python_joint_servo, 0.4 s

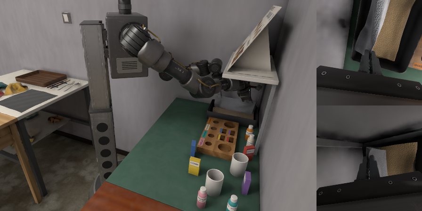R joints 50 2 -30 49 -26 -51 89, 784 -105 118, 61 15 -78, -42 -77 -48, 4. L joints 38 -13 -25 70 -6 -95 -1, 634 6 120, 26 -2 -96, -56 -82 -14, 4. Torso joints 797. Base. Camera -23 -1112 668, 19 87 -45, 98 -21 1
right.servo_j([0.873, 0.044, -0.522, 0.861, -0.446, -0.891, 1.553])
right.gripper.move(0.004)
left.servo_j([0.661, -0.227, -0.434, 1.215, -0.103, -1.655, -0.025])
left.gripper.move(0.004)
torso.move(0.797)
base.move(0.000, 0.000, 0.000)

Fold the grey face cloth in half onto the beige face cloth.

right.servo_j([0.893, 0.035, -0.546, 0.816, -0.453, -0.985, 1.548])
right.gripper.move(0.000)
left.servo_j([0.639, -0.233, -0.486, 1.202, -0.076, -1.626, -0.002])
left.gripper.move(0.000)
